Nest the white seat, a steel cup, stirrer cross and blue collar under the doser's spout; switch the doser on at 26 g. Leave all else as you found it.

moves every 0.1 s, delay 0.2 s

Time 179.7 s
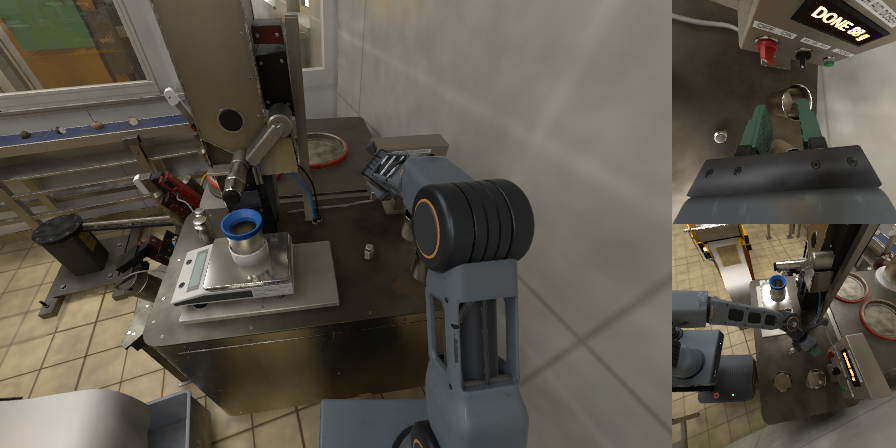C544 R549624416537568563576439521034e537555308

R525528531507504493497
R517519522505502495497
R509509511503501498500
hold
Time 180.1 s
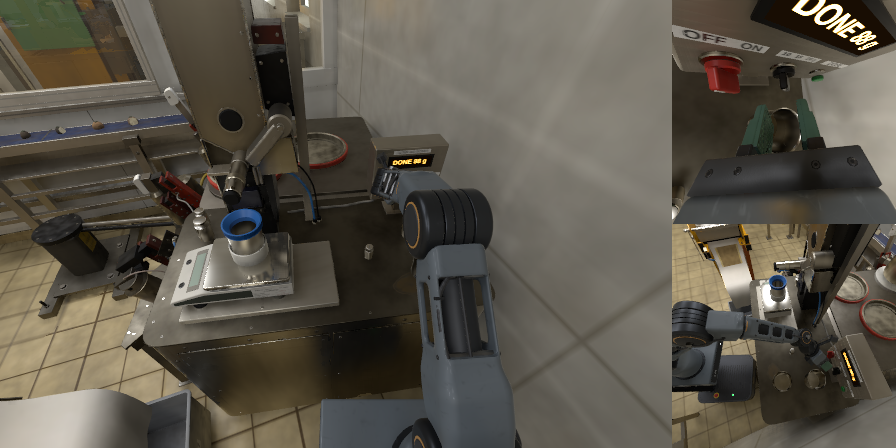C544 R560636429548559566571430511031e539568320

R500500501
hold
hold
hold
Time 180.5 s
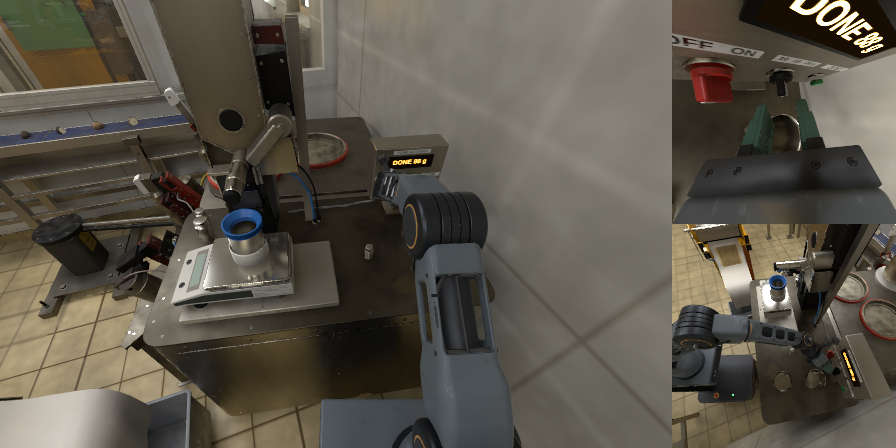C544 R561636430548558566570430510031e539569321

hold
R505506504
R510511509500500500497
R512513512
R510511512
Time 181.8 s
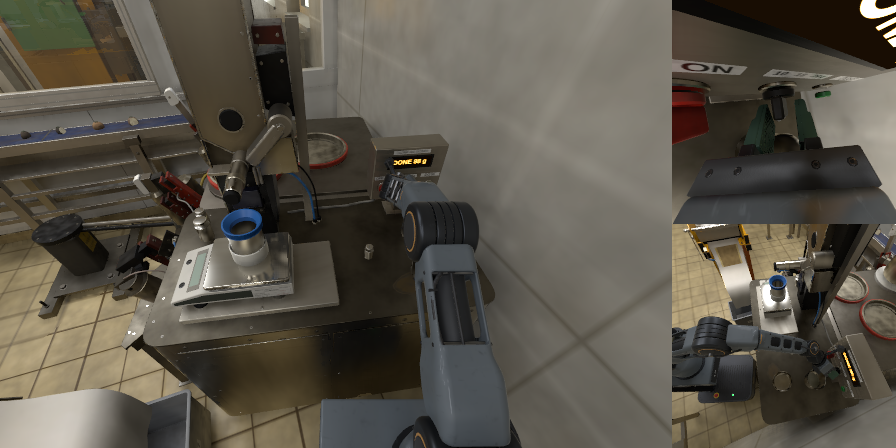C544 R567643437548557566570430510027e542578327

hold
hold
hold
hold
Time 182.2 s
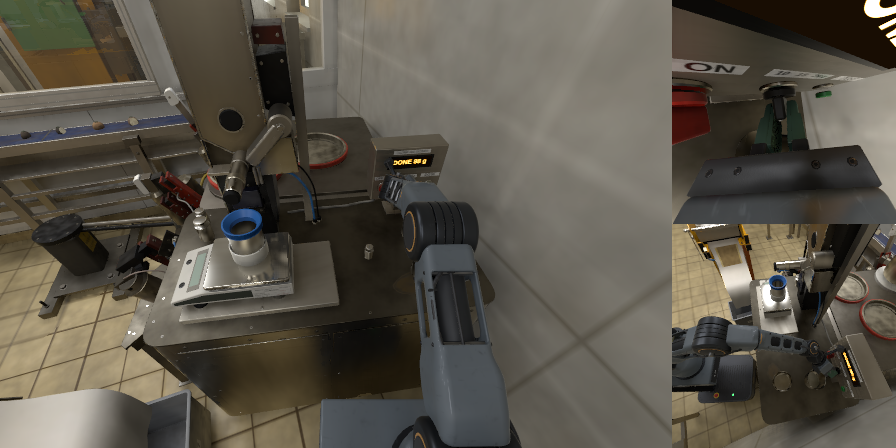C544 R567643437548557566570430510011e542578327

R500499500500500500497
R500499500500500500504
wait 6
R500500500499500505500
R500500500498499512500
R499501500498499517500
R499501500498499520500
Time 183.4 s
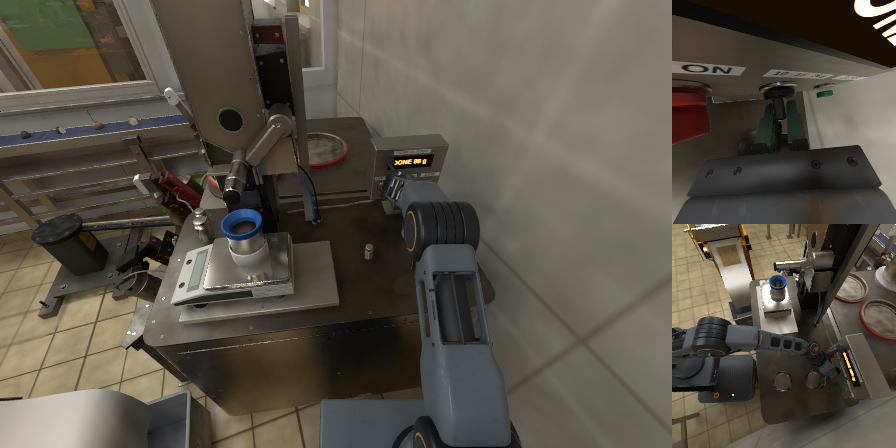C544 R567644437543562566576436511011e543577327

R499501500499498523500
R499501500499498524500
R499500500499499524500
R498500500499499525500
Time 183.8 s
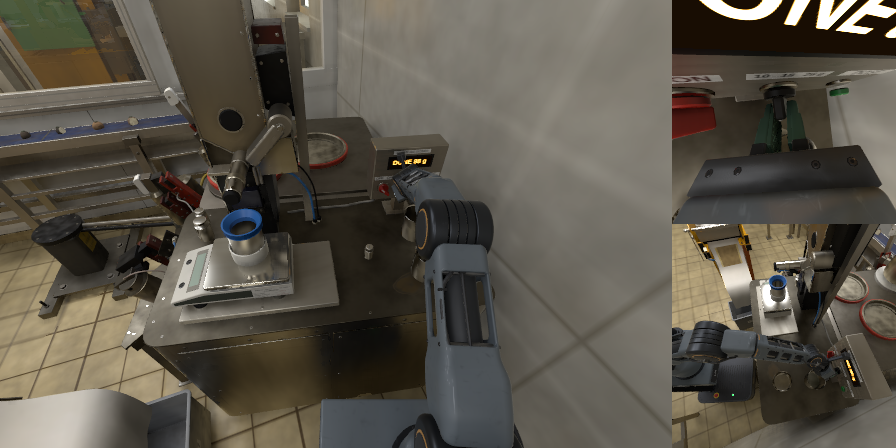C544 R566644436521574564592463513011e547576326

R498500500499499527500
R498500500499499530500
R497499500498499535500
R497498501498500537500
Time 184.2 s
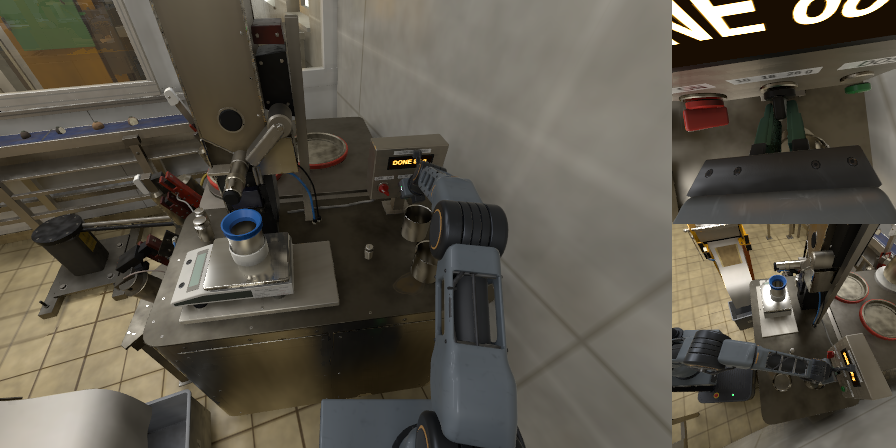C544 R565645436490578562599502514011e554579326

R497497501498500536500
R498497501499501530500
R499497501499501525500
R499497501499501521500
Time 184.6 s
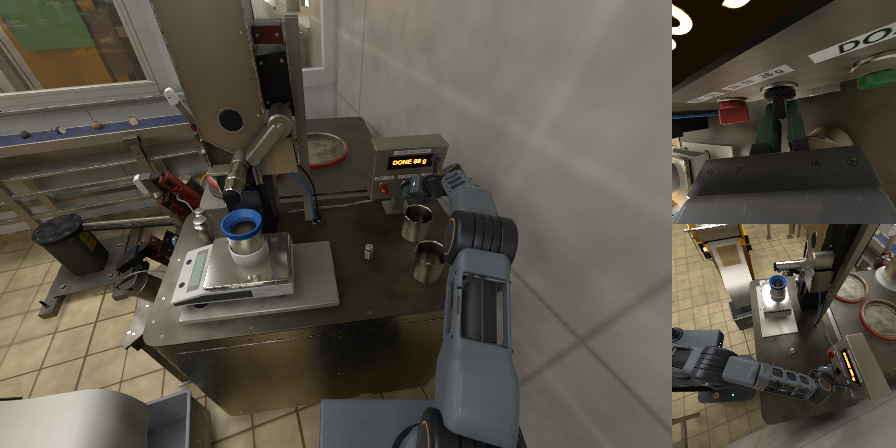C544 R563644436454565560586550512011e562587328

R500497501500501518500
R500497501500500512517
R501498501501500506500
hold
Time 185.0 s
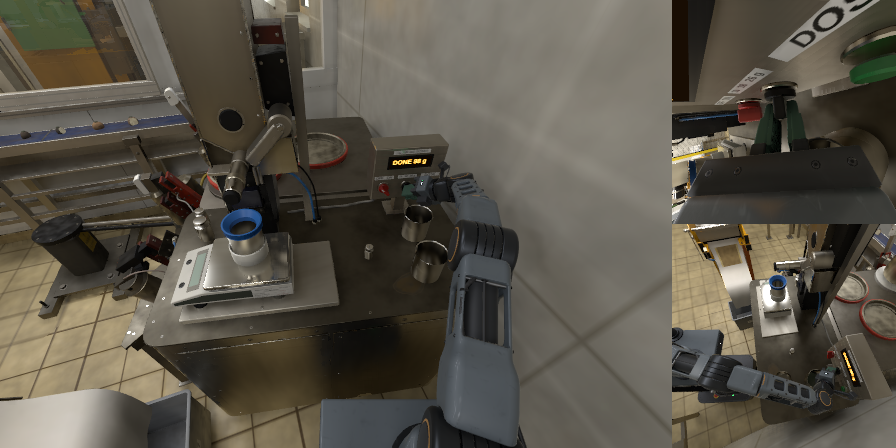C544 R563644436440553559571570509011e566594330

hold
hold
hold
hold
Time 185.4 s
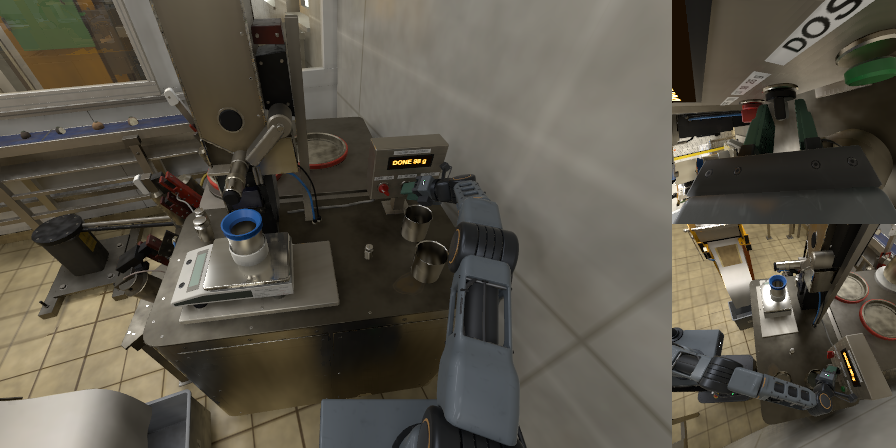C544 R563643437439551560570571510028e566594330

hold
R507494492
R514486485500500499500
R513477483501500493500
R504474487501500485500
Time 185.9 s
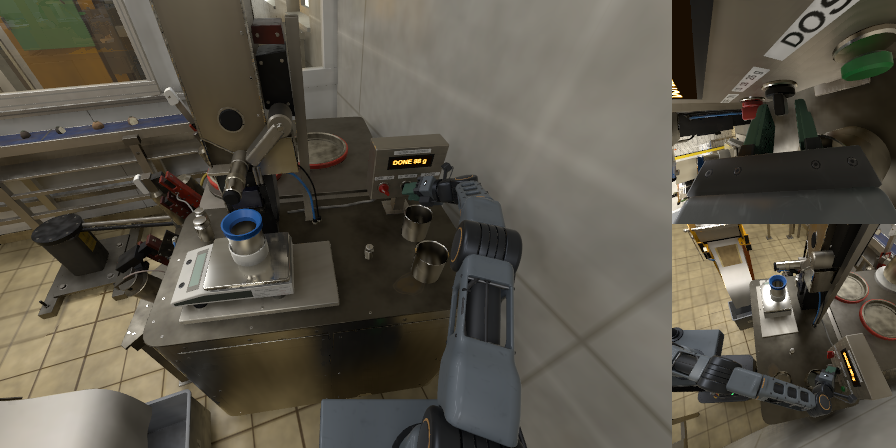C544 R566641433439552560570571510028e567589328

R492471492501500477500
R484471496501500472500
R481478498501501469500
R481488498501501468503
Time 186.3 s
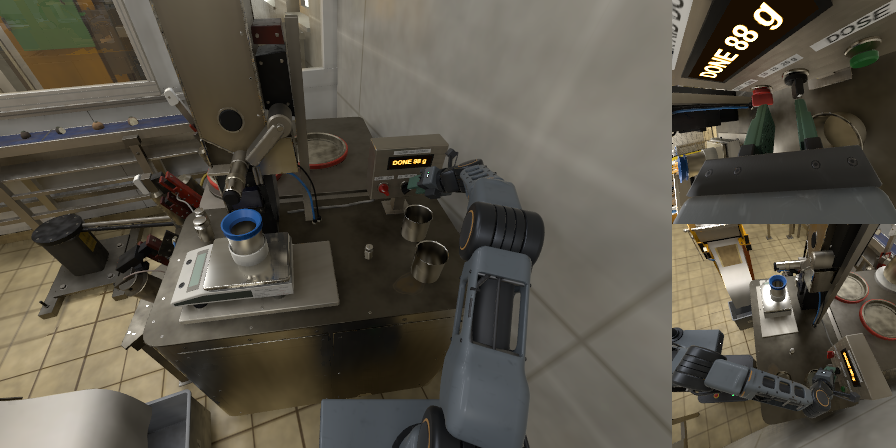C544 R564629430457566561588547511028e561573321

R482500498502500468500
R483509499502500469500
R486512499501501475500
R489509499501501481500
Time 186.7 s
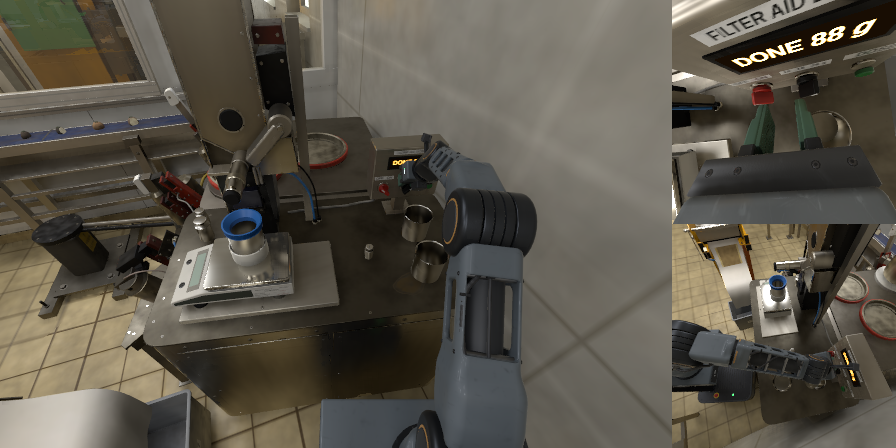C544 R557628429491577563599503512030e549565317

R491508499501500483500
R492508499501500484500
R491509499501500484500
R492508499501500484500
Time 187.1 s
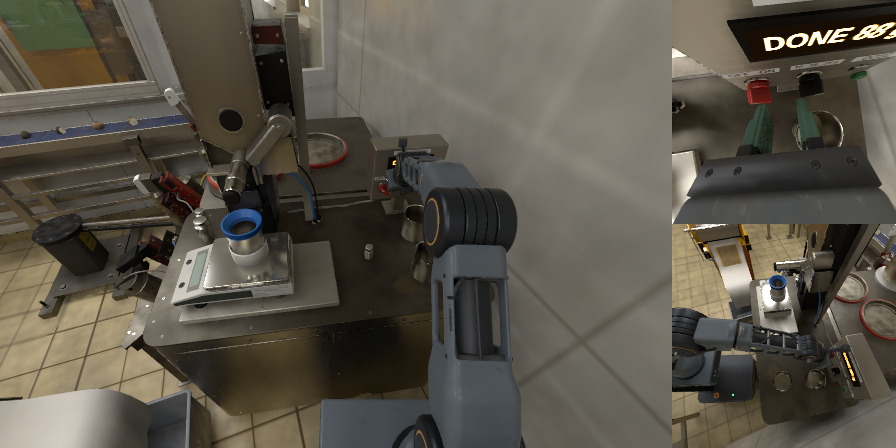C544 R552631429511576564597477511031e543564317

R491508499501500484500
R491508499501501483500
R488510499501501478500
R487512499501501474497
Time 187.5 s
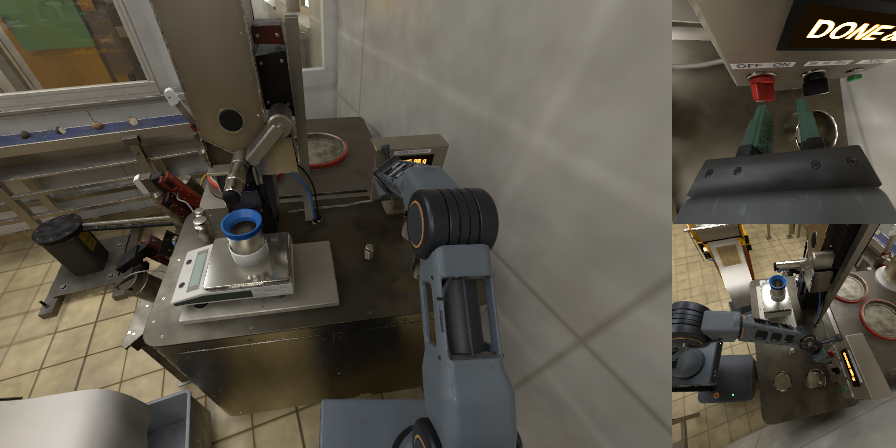C544 R548635429528571565588455511031e538565318

R492512504502500479500
R499512510502500486500
R506513513501500493495
R508513513500500498480
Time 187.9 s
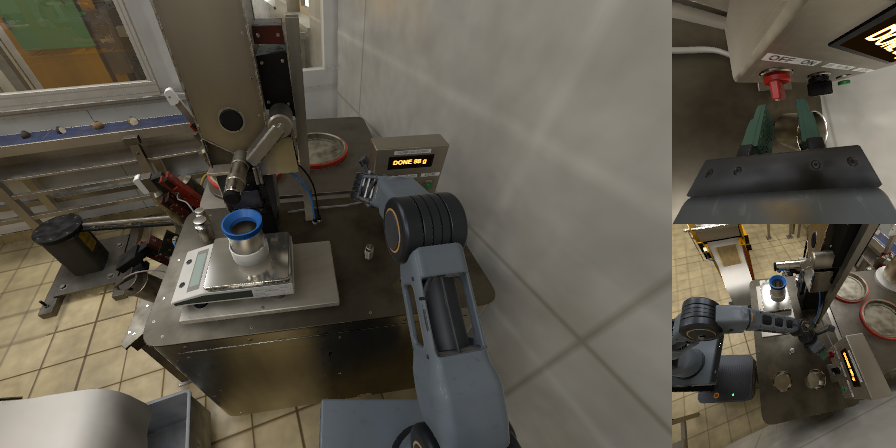C544 R545640430547558566572431510028e532572323

R507507508
R503502503
hold
hold
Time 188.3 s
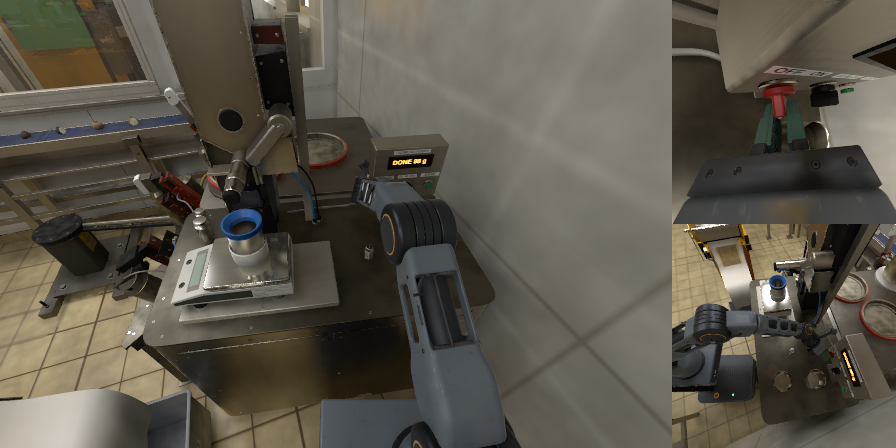C544 R547643434548557566570430510011e532576326

R501500501500500500497
R501500501500500500504
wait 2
R500500501499500505500
R500501501498500512500
R499501500497499517500
R499501500497499520500
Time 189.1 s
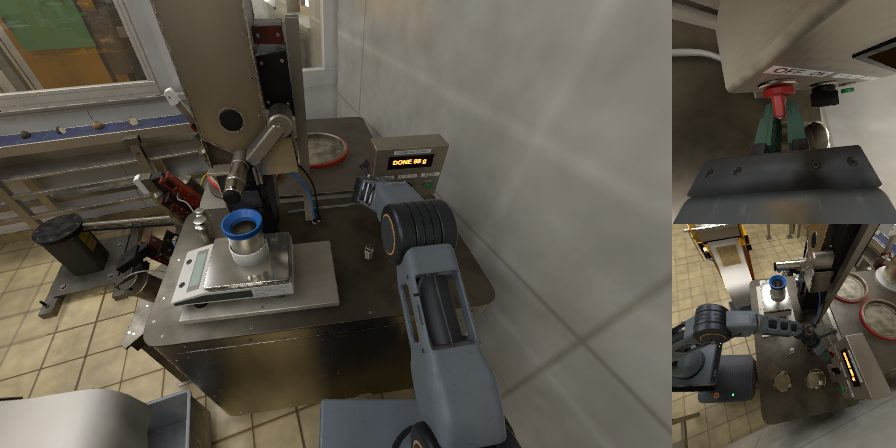C544 R547643434546560566574433510011e533576325

R499501500497500524500
R498501500496500526500
R498501500496500527500
R498500501496500528500
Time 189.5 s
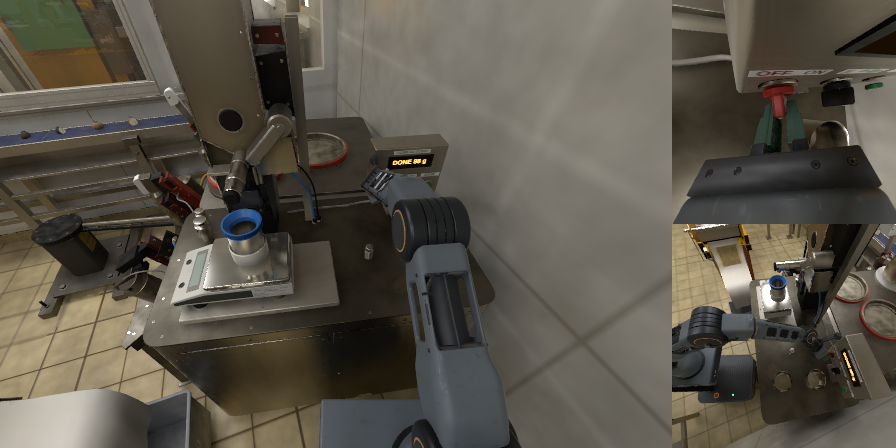C544 R546644434524574562591460513011e538573324

R498500501496500528500
R498499501495500531500
R498499501495500535500
R498498501495499535500
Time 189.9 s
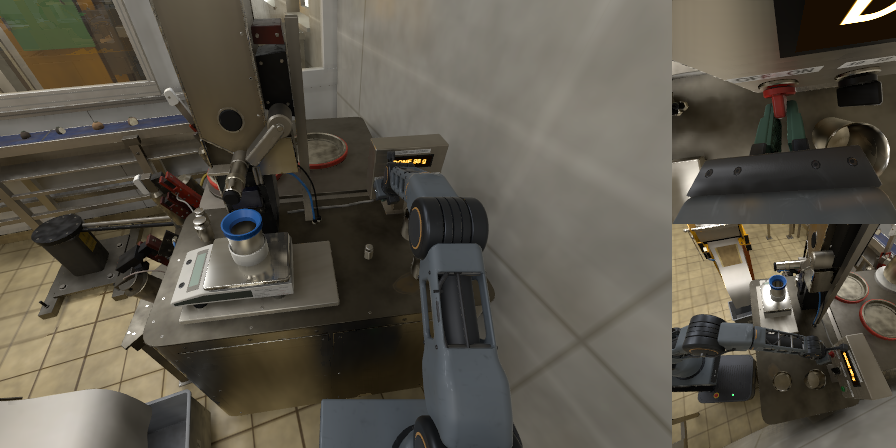C544 R545644433492581558599500514011e545575325

R498497501496500533500
R499497501496500529500
R499497501497500524500
R500497501497500519500
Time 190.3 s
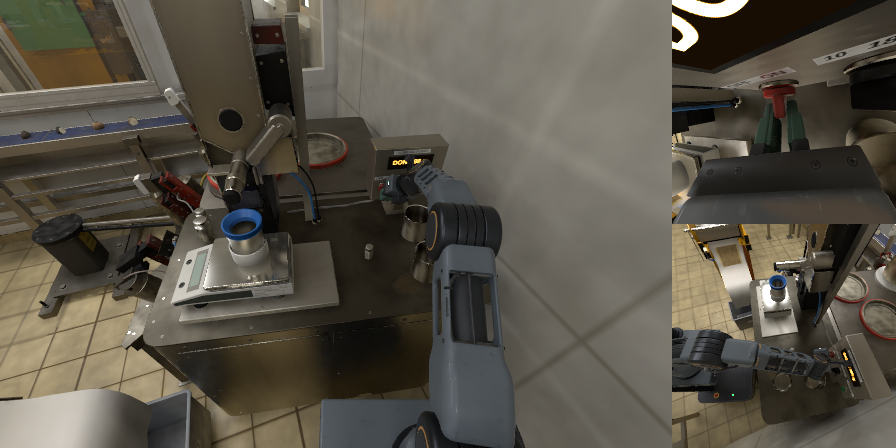C544 R544644433453571553587548512011e554582328

R500497501498500516500
R500497501499499510500
hold
hold
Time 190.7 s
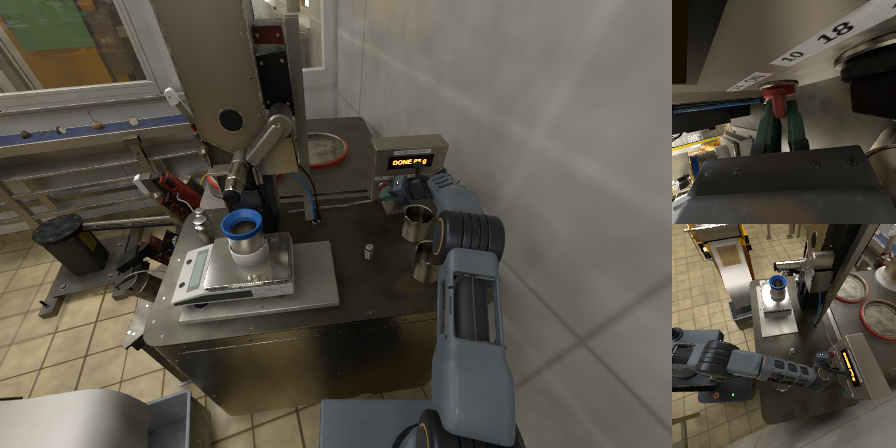C544 R543644433436558550571570509011e557587330

R501498502501500501519
hold
hold
hold
hold
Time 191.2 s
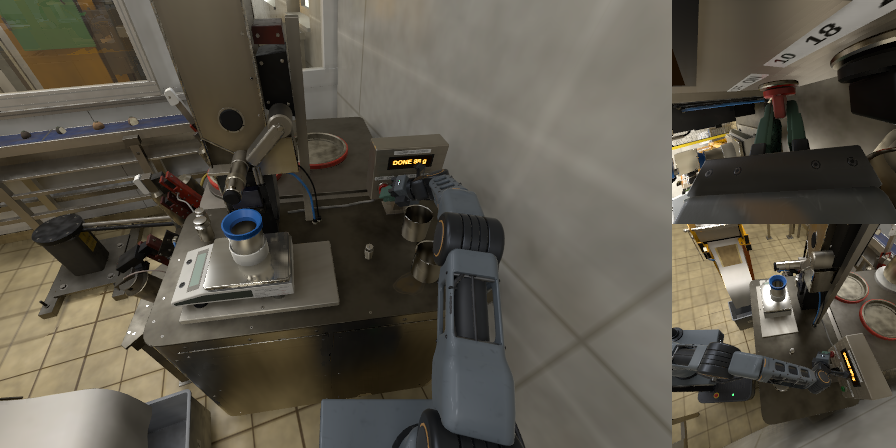C544 R543644433436558550571570509013e557588330

hold
R500499499
R507494495
R515487489
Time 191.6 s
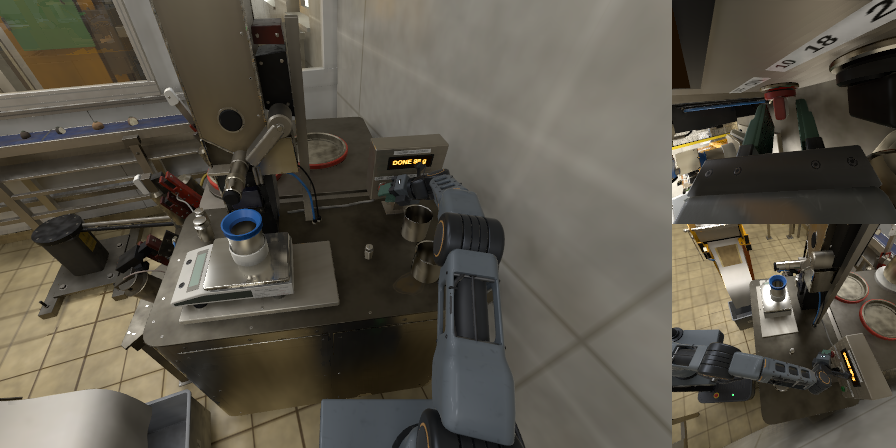C544 R543643433435557550570571510030e557588330

R520483481497501496500
R519482474494501491507
R517482467490502484500
R517483461487504478512
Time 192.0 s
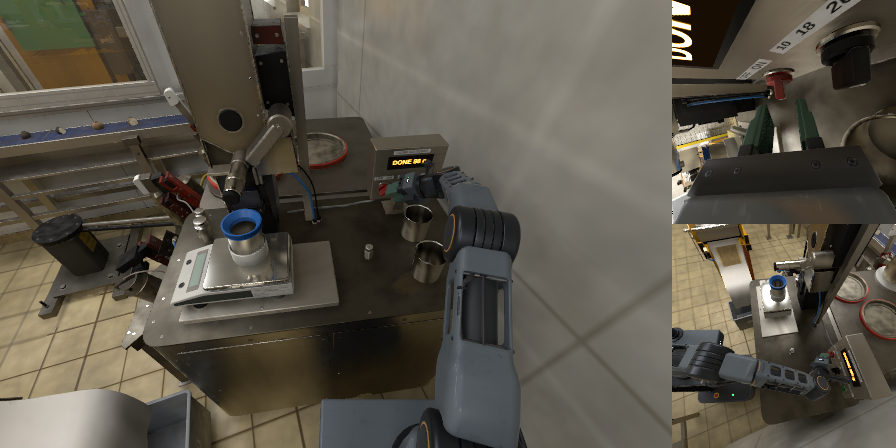C544 R550637426439563549574567507030e559577325

R517482458487506473500
R518481455489506471518
R519480455492506471500
R519479456496506471503
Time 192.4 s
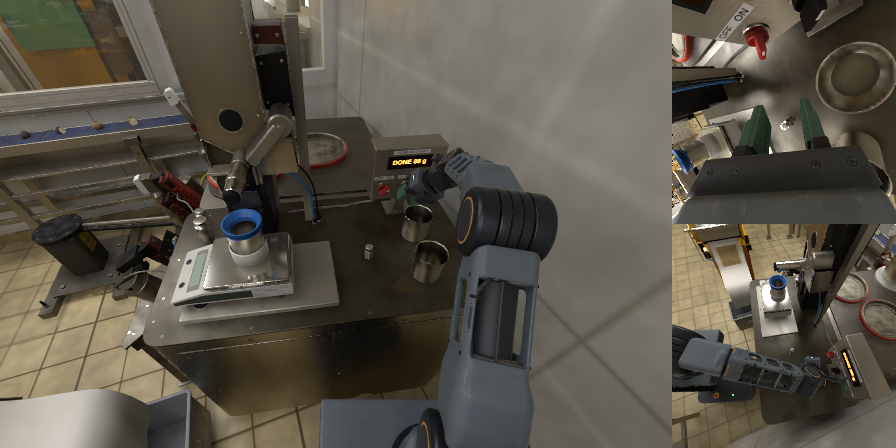C544 R558629409469587539592537491047e554559311

R515482464499505475500
R510487474500503482500
R506493486499502490500
hold
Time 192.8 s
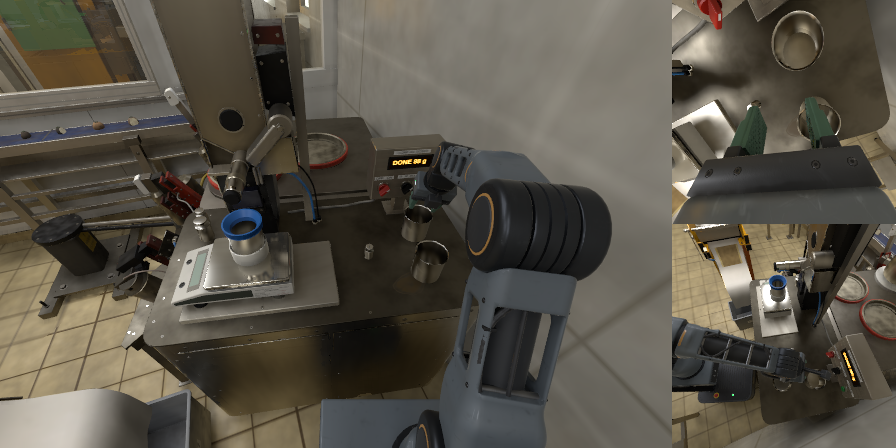C544 R564622394502593538599504484050e548547296

R501500500
hold
hold
hold
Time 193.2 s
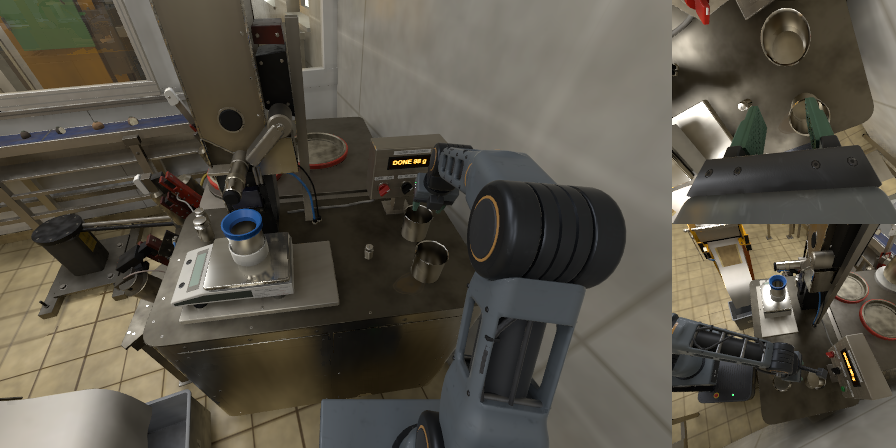C544 R564621392506593537599500483050e548546295

hold
hold
hold
hold
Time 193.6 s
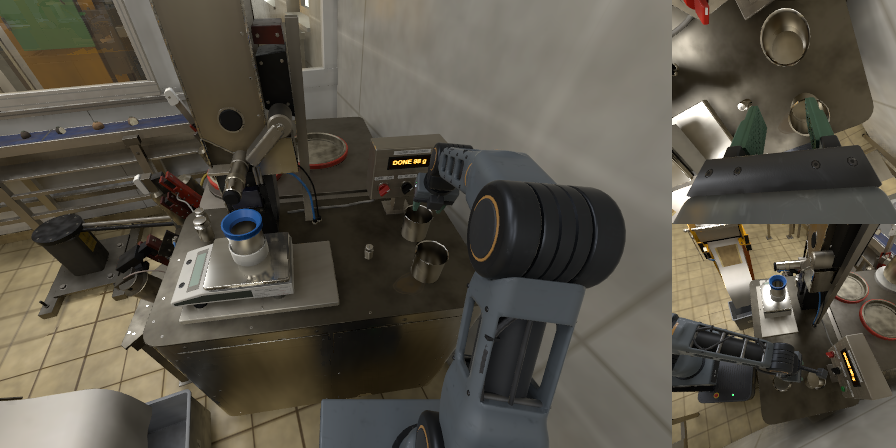C544 R564621392506593537599500483050e548546295

hold
hold
hold
hold
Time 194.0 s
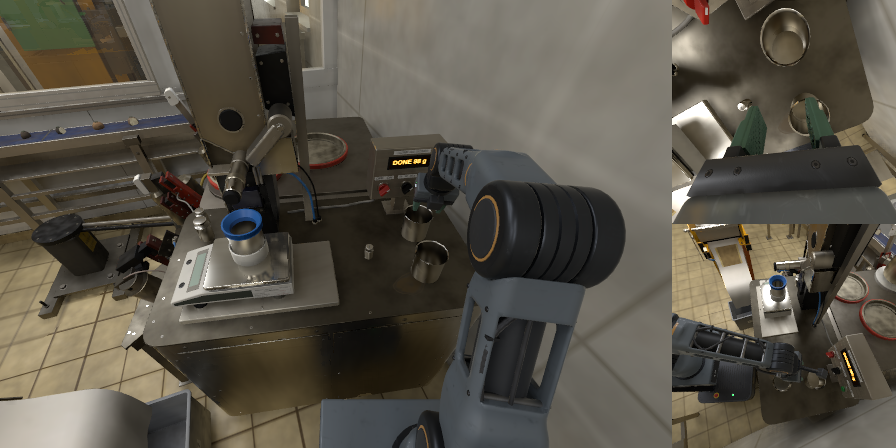C544 R564621392506593537599500483050e548546295

done
